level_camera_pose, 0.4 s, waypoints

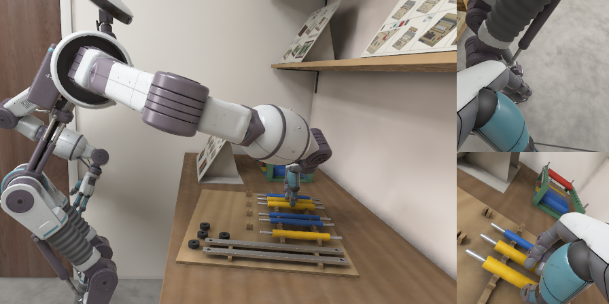R 236 399 1089, 0 99 12, 5 -12 99, 24, tips 21 36 153, 34 80 154, 9 80 154. L -711 661 1561, -62 78 8, -40 -40 83, 119, tips 21 14 152, 30 -130 154, 6 -130 154. Base. Camera 1280, 1 23 97, 100 -6 0
R559600522500599512505488599024t500500500i500500500m500500500 L322665640438578508460460583119t500500500i500500500m500500500 B500500500

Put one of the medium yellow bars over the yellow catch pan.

R559604522501599512505488599024
